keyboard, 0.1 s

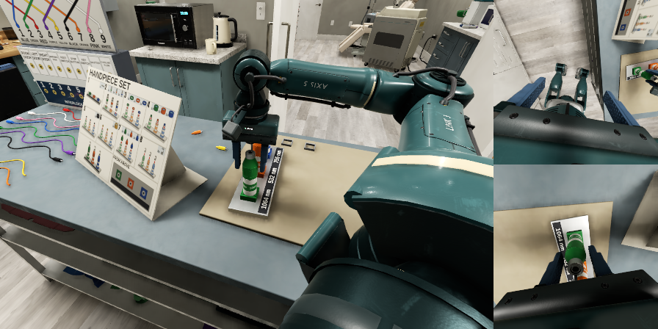R 8 326 418, -1 100 0, -98 -1 20, 48. L -241 54 129, 0 100 0, 68 0 73, 110. Base. Head -47 38. Camera 455, 0 62 79, 100 0 0

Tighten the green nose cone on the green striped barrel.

R> x22
